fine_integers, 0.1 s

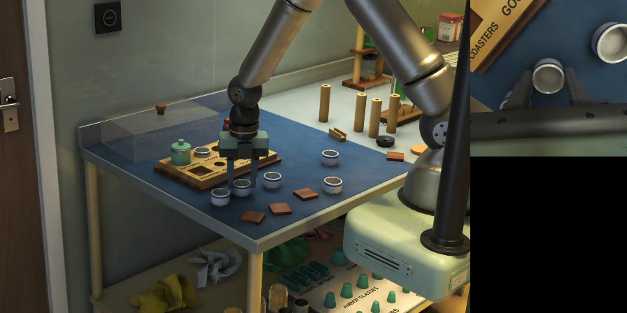R 462 149 30, 0 0 -100, -61 -80 0, 41. Camera -627 1219 738, 66 -64 -39, -68 -73 3
46159,14858,2992,29763,-10030,56,4079

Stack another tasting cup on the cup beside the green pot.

46158,14865,3024,29765,-10034,61,3731
